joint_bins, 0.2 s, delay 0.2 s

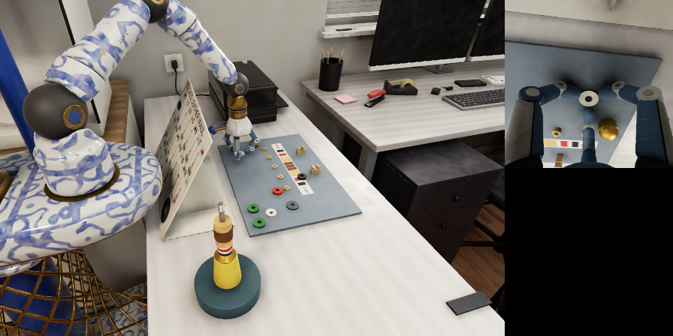R joints -48 55 -25 96 35 36 -62, 486 245 10, 1 0 -100, 41 91 0, 30, tips 0 -22 132, 20 12 132, -20 12 133. Torso joints 577. Base. Camera 284 -670 607, 21 79 -57, 96 -27 -1

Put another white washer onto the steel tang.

128 128 128 128 128 128 128 35 128 128 128 127 128 128 129 128 128 128 128 128 128
